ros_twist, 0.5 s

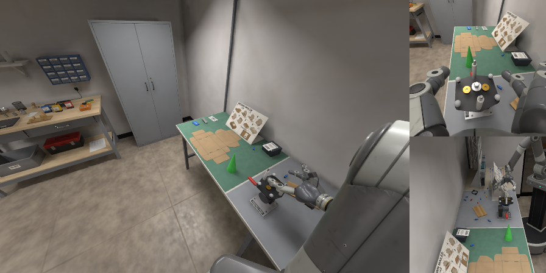R 523 -73 331, 75 54 -38, 58 -81 0, 111, tips 0 -72 176, 30 121 160, 0 62 178, -30 125 157. Base. Camera 22 181 903, 75 22 -62, 28 -96 0

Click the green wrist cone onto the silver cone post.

twist: {linear: {x: 0.115, y: 0.113, z: -0.015}, angular: {x: -0.33, y: 0.44, z: -0.02}}
gripper: {position: 0.075}
thumb: {thumb_x: 0.000, thumb_y: 0.025, thumb_z: 0.001}
index: {index_x: 0.000, index_y: 0.000, index_z: 0.000}
middle: {middle_x: 0.000, middle_y: -0.035, middle_z: 0.000}
ring: {ring_x: 0.000, ring_y: 0.000, ring_z: 0.000}
cmd_vel: {linear: {x: 0.000, y: 0.000}, angular: {z: 0.000}}
